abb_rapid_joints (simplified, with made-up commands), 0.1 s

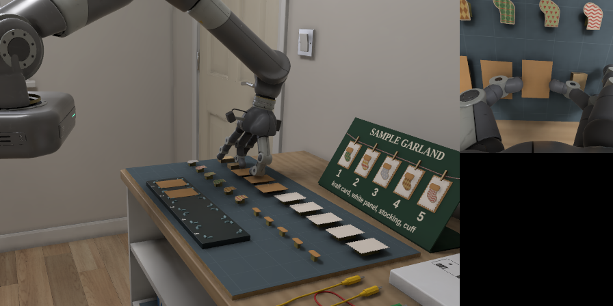R joints -44 61 -27 77 9 74 -118, 584 289 25, -22 -5 -98, -28 96 2, 42, tips 0 -34 158, 30 117 164, 0 31 160, -30 118 163. Torso joints 819. Base. Camera 334 -977 427, 15 95 -26, 99 -15 2
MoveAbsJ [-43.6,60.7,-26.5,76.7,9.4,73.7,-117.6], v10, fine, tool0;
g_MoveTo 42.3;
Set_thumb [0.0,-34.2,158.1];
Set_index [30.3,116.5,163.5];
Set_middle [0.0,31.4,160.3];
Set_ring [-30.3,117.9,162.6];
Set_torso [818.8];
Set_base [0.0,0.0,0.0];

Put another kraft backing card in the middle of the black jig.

g_MoveTo 27.2;
Set_thumb [0.0,-31.3,157.0];
Set_index [30.3,112.2,167.4];
Set_middle [0.0,27.2,158.6];
Set_ring [-30.3,111.5,167.0];
Set_base [0.1,0.0,0.0];
